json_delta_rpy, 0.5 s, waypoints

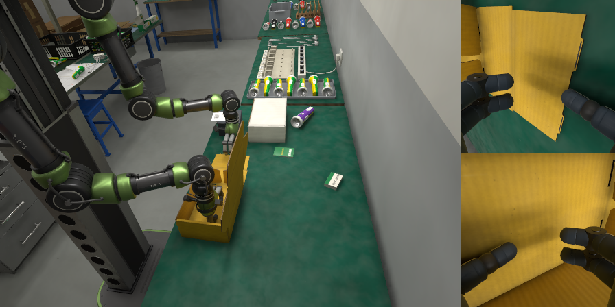R 422 -14 18, 5 48 -88, 2 88 48, 43, tips 0 -30 129, 12 30 131, -12 30 130. L 416 281 22, -3 -64 -77, 3 77 -64, 47, tips 0 32 129, 12 -32 131, -12 -32 131. Base. Camera 666 -632 796, -20 75 -63, 98 18 -11

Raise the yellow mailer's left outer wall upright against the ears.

{"right": {"position": {"x": -0.2, "y": 0.5, "z": -9.2}, "rotation": {"roll": 1.0, "pitch": -0.1, "yaw": 0.3}, "grip": 0.47, "thumb": {"thumb_x": 0.0, "thumb_y": -19.8, "thumb_z": 5.0}, "index": {"index_x": 0.0, "index_y": -0.3, "index_z": -0.1}, "middle": {"middle_x": 0.0, "middle_y": -0.3, "middle_z": -0.1}}, "left": {"position": {"x": 0.2, "y": -12.0, "z": 6.6}, "rotation": {"roll": -0.1, "pitch": 0.1, "yaw": 0.0}, "grip": 0.38, "thumb": {"thumb_x": 0.0, "thumb_y": 1.3, "thumb_z": 1.0}, "middle": {"middle_x": 0.0, "middle_y": -0.1, "middle_z": -0.1}}, "base": {"forward": 0.0, "left": 0.2, "turn_left": 0.0}}
